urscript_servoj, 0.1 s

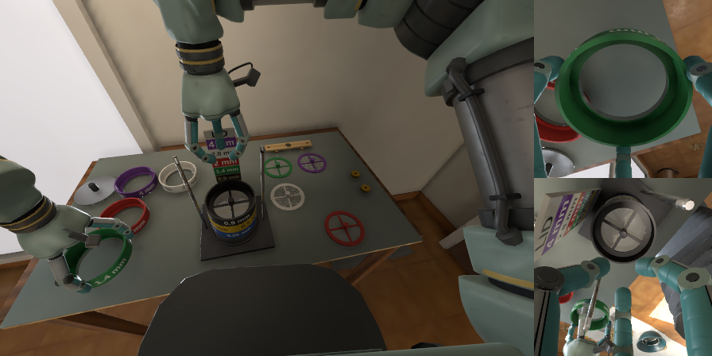R joints 123 3 -95 89 -90 106 39, 408 70 294, 0 0 -100, -98 -19 0, 30, tips 0 -23 146, 20 11 147, -20 12 146. L joints 109 83 -105 139 -122 110 -149, 296 366 109, 0 0 -100, -98 -19 0, 119, tips 0 68 148, 58 -33 147, -59 -33 148. Torso joints 323. Base. Head -3 47. Camera 104 -1 538, 68 -4 -73, -6 -100 0
servoj([2.1532, 0.0550, -1.6665, 1.5531, -1.5760, 1.8503, 0.6806]) # right
rq_move(202) # right
set_thumb([0.000, -0.023, 0.146]) # right
set_index([0.020, 0.011, 0.147]) # right
set_middle([-0.020, 0.012, 0.146]) # right
servoj([1.8982, 1.4535, -1.8399, 2.4297, -2.1295, 1.9191, -2.5975]) # left
rq_move(42) # left
set_thumb([0.000, 0.068, 0.148]) # left
set_index([0.058, -0.033, 0.147]) # left
set_middle([-0.059, -0.033, 0.148]) # left
set_torso([0.323])
set_base([0.000, 0.000, 0.0000])
set_head([-0.0561, 0.8164])

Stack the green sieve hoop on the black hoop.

servoj([2.2034, 0.0640, -1.6988, 1.4347, -1.5609, 1.9297, 0.5179]) # right
set_thumb([0.000, -0.024, 0.147]) # right
set_index([0.020, 0.012, 0.146]) # right
set_middle([-0.020, 0.012, 0.147]) # right
servoj([2.0627, 1.3165, -1.8054, 2.4074, -1.9841, 2.0164, -2.5345]) # left
rq_move(69) # left
set_thumb([0.000, 0.047, 0.150]) # left
set_index([0.028, -0.016, 0.147]) # left
set_middle([-0.029, -0.017, 0.148]) # left
set_base([0.000, 0.000, -0.0001])
